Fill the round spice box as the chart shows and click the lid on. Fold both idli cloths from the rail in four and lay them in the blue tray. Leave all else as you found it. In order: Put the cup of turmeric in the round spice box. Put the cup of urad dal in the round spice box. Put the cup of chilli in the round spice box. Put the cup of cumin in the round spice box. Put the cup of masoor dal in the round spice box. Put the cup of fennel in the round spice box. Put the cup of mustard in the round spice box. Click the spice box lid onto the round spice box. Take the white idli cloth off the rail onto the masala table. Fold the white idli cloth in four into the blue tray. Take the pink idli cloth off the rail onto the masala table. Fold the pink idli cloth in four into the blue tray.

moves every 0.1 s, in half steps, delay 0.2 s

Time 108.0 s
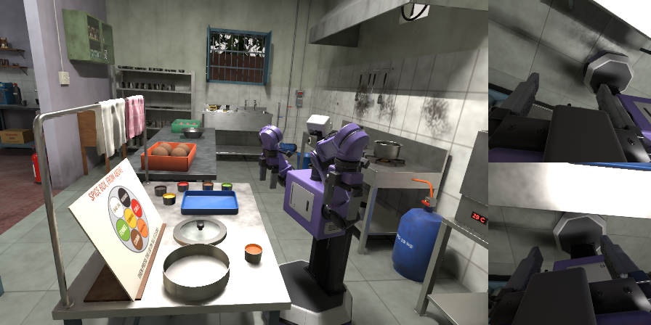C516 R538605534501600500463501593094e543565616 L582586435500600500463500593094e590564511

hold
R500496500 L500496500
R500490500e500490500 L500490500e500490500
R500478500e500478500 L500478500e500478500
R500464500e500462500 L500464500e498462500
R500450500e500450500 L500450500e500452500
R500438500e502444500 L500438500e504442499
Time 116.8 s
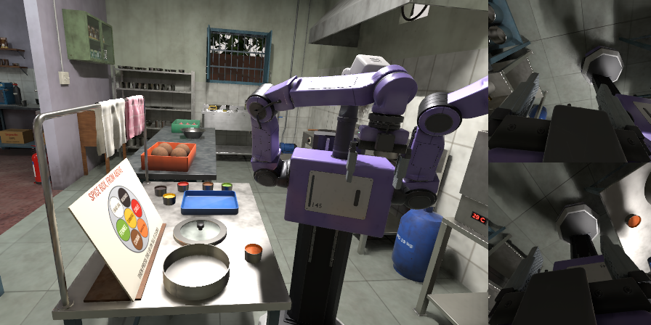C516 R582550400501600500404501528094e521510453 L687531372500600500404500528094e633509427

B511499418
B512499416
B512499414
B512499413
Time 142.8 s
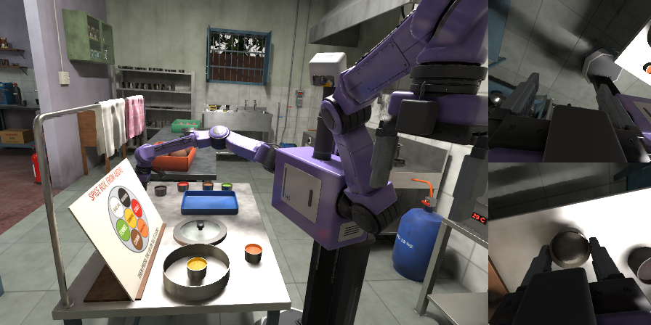C516 R393632534485599499490500600062e481559557 L562531331500600500456500590094e565509408

R569466501
R585468498
R596468492
R605470486500496500500
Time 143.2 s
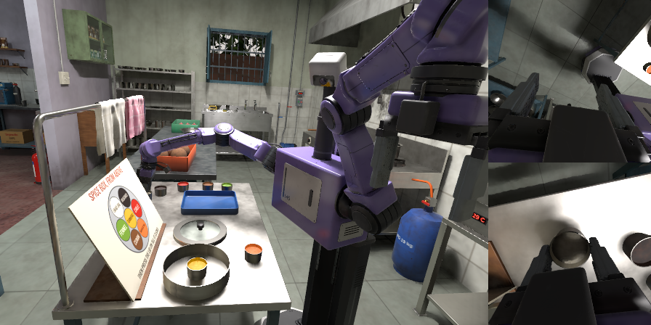C516 R400626535485599498489500599062e486556564 L562531331500600500456500590094e564509408

R613472474500494498500
R622472465500492498500
R623474452500490498500
R623476442500490498500
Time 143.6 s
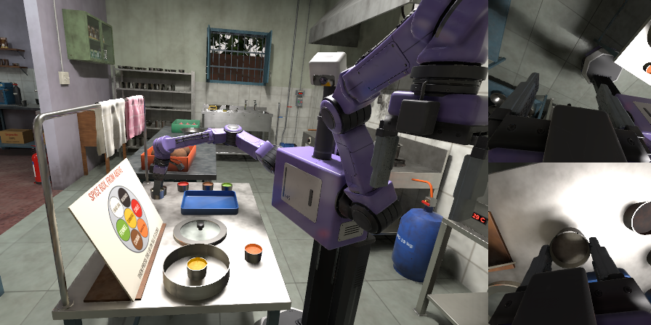C516 R416621533484599498488500599062e496559577 L562531331500600500456500590094e564509408

R614480433500490500500
R602484426500488498500
R587488420500486498500
R577492412500484498500
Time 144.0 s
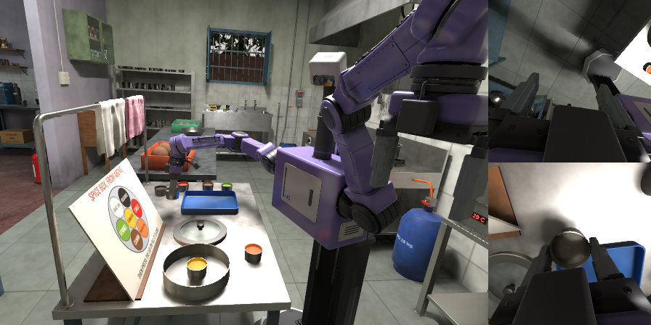C516 R432618527485599497484500599062e504569584 L562531331500600500456500590094e564509408

R569494403500484498500
R565496394500482498500e464430462
R561496384500482498500
R558496377500480498500
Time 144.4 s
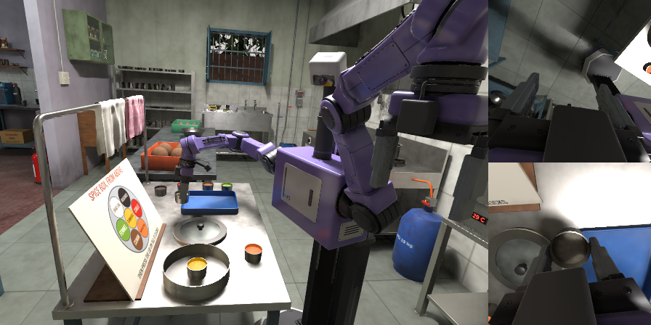C516 R447616512485599496476500597062e503566583 L562531331500600500456500590094e564509408

R551496372500480500500
R546496369500480500500
R538498367498482500500e447424392
R531500366498482498500e450440385
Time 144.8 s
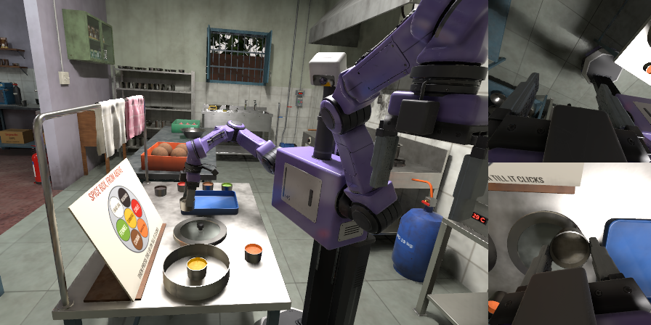C516 R456615494486599495466499594062e495552574 L562531331500600500456500590094e564509408

R523500367498482498500e453454383
R518500368498484498500e459464380
R511500368498486500500e464472377
R507502366498486500500e468482374
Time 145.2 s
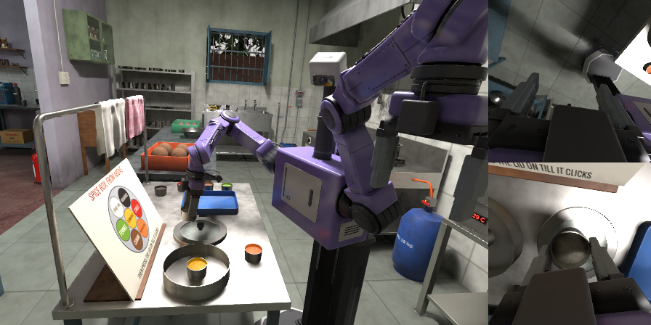C516 R461615476486599495458499591062e488540556 L562531331500600500456500590094e564509408

R505502365498486500500e474490373
R505504365498486498500e478498376
R505504369498488498500e485506381
R505504377498488500500e491512388
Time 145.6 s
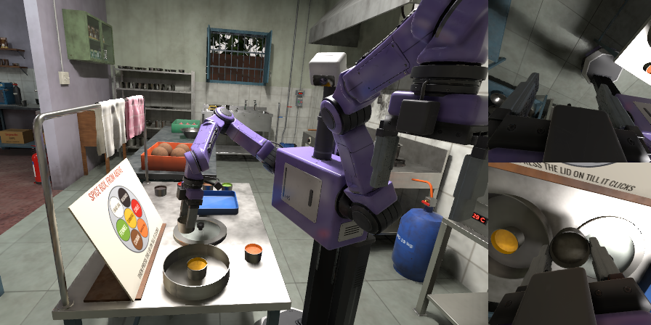C516 R463615454487599494451499587062e482536537 L562531331500600500456500590094e564509408

R505504387498490500500
R506504395498490500500
R507506407498492500500
R507508417498492500500
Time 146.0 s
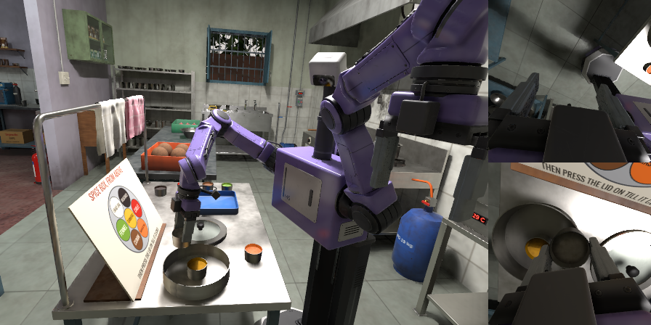C516 R463615434488599493445499584062e481537518 L562531331500600500456500590094e564509408

R507512429e502524438
R507518440
R505520452
R505520462
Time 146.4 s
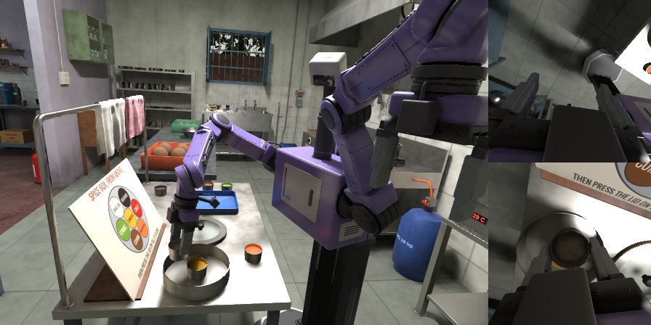C516 R464616422488599492442499581062e482540506 L562531331500600500456500590094e564509408

R503514475
hold
hold
hold
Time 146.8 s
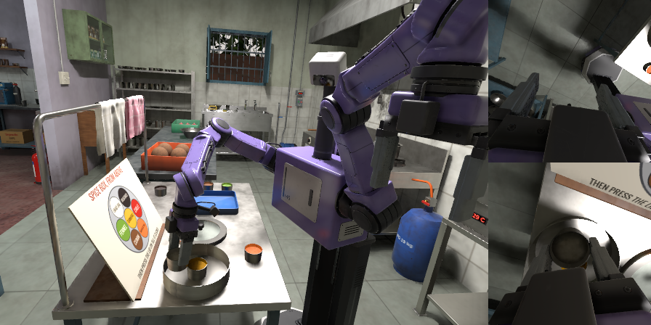C516 R465620414488599492441500581062e482543499 L562531331500600500456500590094e564509408

hold
R500502500
R498506500
R496512501
R496514501
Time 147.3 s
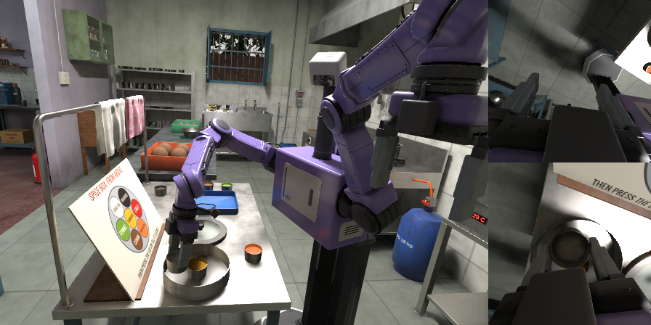C516 R465620413488599491441500581062e482543499 L562531331500600500456500590094e564509408

R496516501
R498514500
R498514500
R500514500
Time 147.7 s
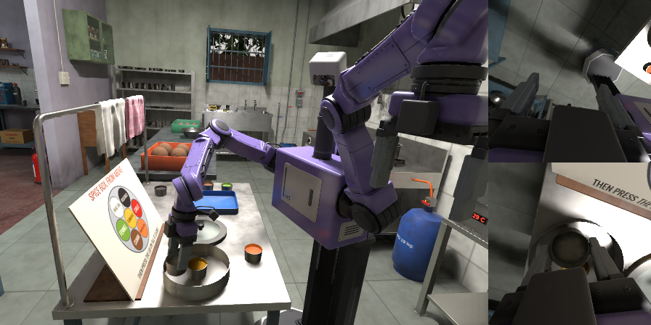C516 R465623413488599491441500581062e482544498 L562531331500600500456500590094e564509408

R500514500
R500516500
R500516500
R500516500
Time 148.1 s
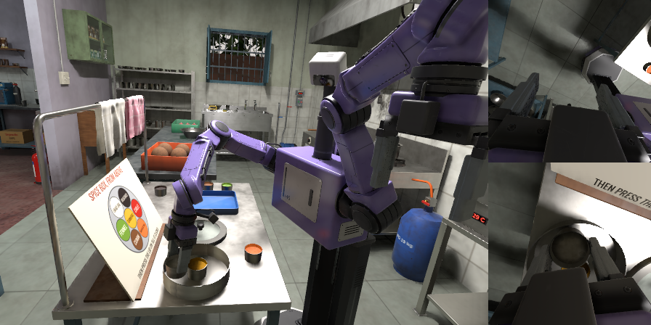C516 R464625413488599491441500581062e482545498 L562531331500600500456500590094e564509408

R500516500
R500514500
R500514500
R500514500
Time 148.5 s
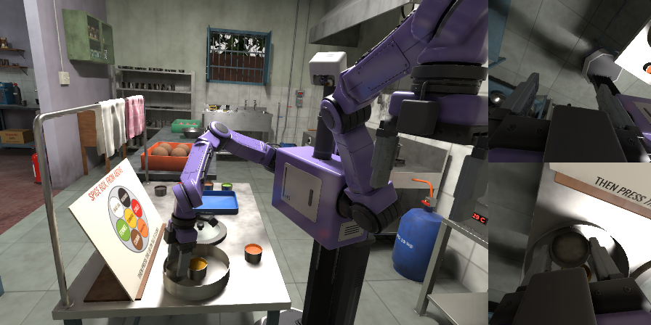C516 R464627413488599491441500581062e481546497 L562531331500600500456500590094e564509408

R500514500
R500516500e496512501
R500516500e494514501
R500516500
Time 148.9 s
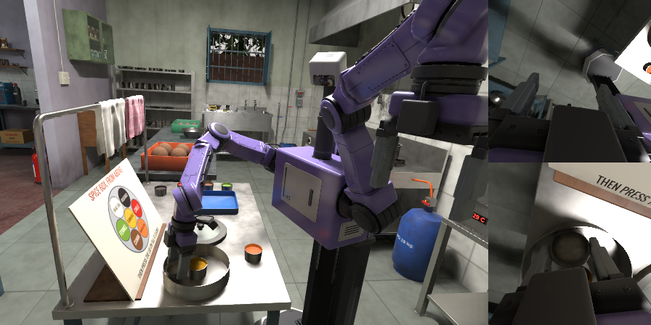C516 R464630413488599491441500581062e481547497 L562531331500600500456500590094e564509408

R500514500
R500514500
R502512500
R502510500
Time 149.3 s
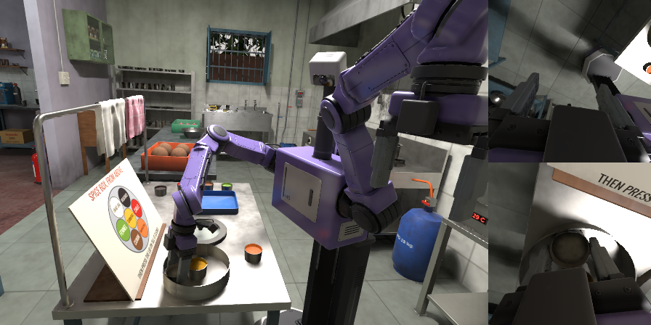C516 R464632413488599491441500581062e481549497 L562531331500600500456500590094e564509408

R500500500
hold
hold
hold
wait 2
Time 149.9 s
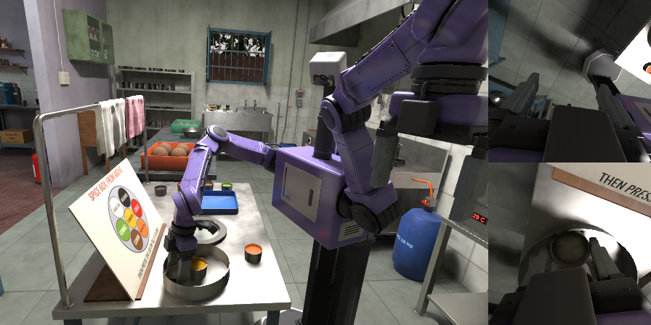C516 R464633413488599491441500581062e481550496 L562531331500600500456500590094e564509408

R500500500500500500508
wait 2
R500496502
R502490502
R500482502
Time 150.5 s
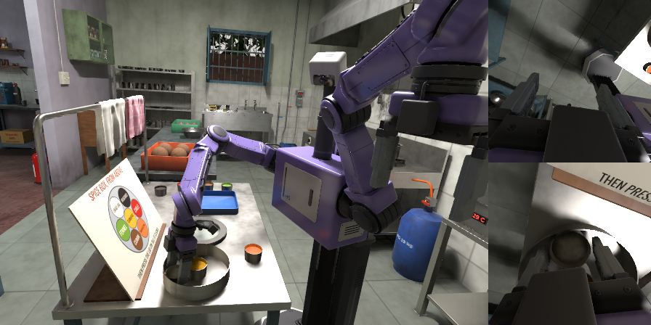C516 R464633413488599491441500581070e481550496 L562531331500600500456500590094e564509408

R500472500
R500466500
R500462500
R500468500
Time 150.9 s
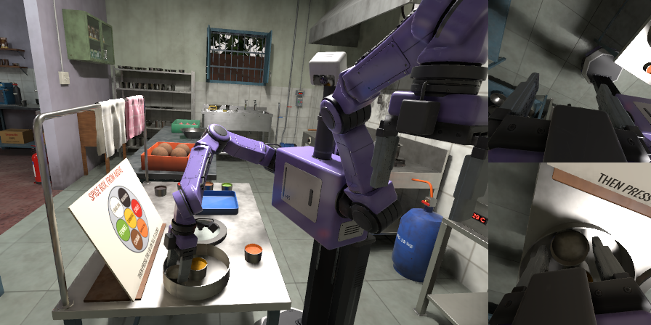C516 R464631413488599491441500581070e481548497 L562531331500600500456500590094e564509408

hold
hold
hold
hold
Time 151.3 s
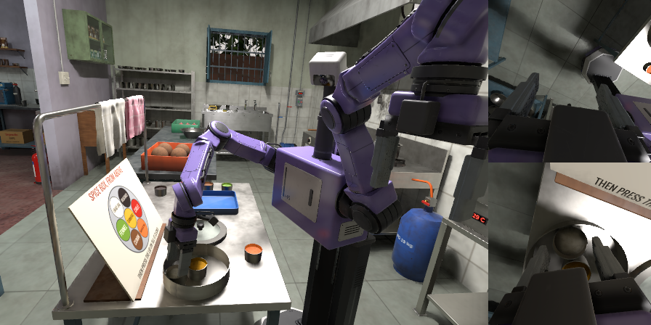C516 R464626413488599491441500581070e482546497 L562531331500600500456500590094e564509408

R503492514
R505484528500502498500
R507472549502504498500e493478548
R509466568503506495503
R507468588503508495500
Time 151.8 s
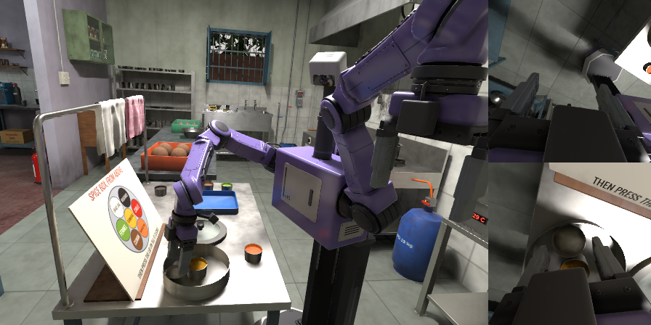C516 R465625415488599491441500581070e482545499 L562531331500600500456500590094e564509408

R504472605503510495500
R500480618503512495500e498472606
R499484624503512495500e499480612
R498488629505514493500e504488615
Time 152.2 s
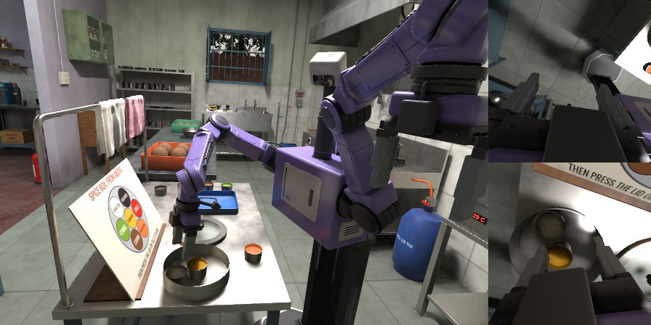C516 R465620427490599492445500583073e481540510 L562531331500600500456500590094e564509408

R499490631505514493500e510492618
R497490631505514493500e517498619
R497492631503514495503e521506620
R495494631503514495500e527512621
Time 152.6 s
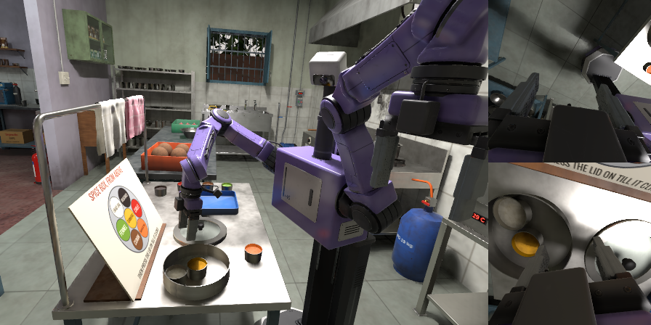C516 R465618446492599494451501587073e481537528 L562531331500600500456500590094e564509408

R493496632503514495500e531522620
R491498632505514495500e537530617
R490500630505512495500
R486502627503512495500
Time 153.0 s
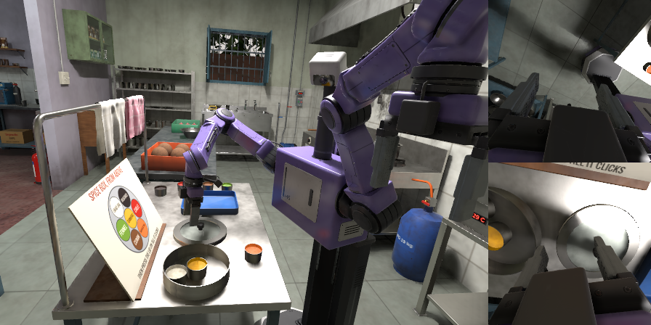C516 R464616466494600496457501590076e484538548 L562531331500600500456500590094e564509408

R483502625503512495503
R477500627504512497500e552572602
R475500627504512497500
R471502626504512497500
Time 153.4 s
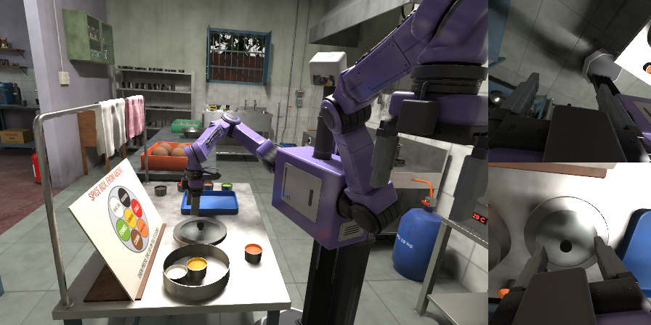C516 R462616486496600497463501593077e491545566 L562531331500600500456500590094e564509408

R469502624503512495500
R464502623503512495500
R462502623503512495500
R462502623504512497500e545608534
